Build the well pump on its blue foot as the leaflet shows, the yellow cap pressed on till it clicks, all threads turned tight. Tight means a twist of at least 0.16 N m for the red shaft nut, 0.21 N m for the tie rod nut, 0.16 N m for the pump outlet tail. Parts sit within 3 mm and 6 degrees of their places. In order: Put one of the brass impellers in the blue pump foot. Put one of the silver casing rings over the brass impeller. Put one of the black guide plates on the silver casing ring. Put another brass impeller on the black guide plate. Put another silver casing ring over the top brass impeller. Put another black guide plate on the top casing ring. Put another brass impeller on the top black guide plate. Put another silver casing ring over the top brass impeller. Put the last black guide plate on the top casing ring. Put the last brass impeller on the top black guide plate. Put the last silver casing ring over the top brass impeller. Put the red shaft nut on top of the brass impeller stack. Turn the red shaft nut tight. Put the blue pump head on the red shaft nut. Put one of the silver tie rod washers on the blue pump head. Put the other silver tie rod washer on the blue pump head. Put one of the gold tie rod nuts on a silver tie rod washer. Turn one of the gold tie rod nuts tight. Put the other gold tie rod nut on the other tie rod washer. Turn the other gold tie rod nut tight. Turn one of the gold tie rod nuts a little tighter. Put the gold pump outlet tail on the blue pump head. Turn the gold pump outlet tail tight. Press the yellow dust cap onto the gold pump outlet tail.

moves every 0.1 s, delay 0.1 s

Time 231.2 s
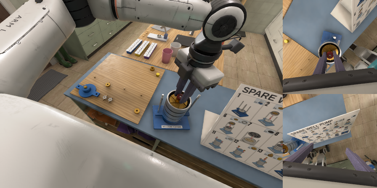C554 R620543259500600500561500421128e626509192 L538589308500600500525500403025e465518325 E523554

L499501501500554500500
L499501501500554500500
L500501501500554500500e499505501
L500501501500555500500
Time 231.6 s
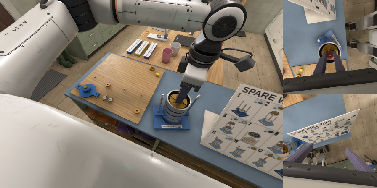C554 R620543259500600500561500421128e625509192 L538589308500600500447500415025e465521325 E523554

L500501501500555500500
L500501501500555500500e499504501
L500500500500555500500
L500500500500554500500
